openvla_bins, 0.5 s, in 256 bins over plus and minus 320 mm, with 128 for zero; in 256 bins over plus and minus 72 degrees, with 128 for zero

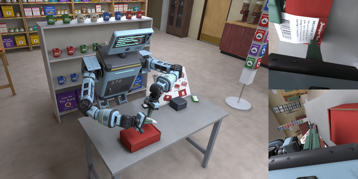R 110 218 1313, 77 10 63, -34 90 28, 0. L 108 189 1406, -21 90 37, -53 -42 73, 0. Base. Camera 1014, 4 -87 -49

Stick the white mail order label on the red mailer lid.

109 156 130 128 128 128 0 114 137 124 128 128 128 1 128 128 128
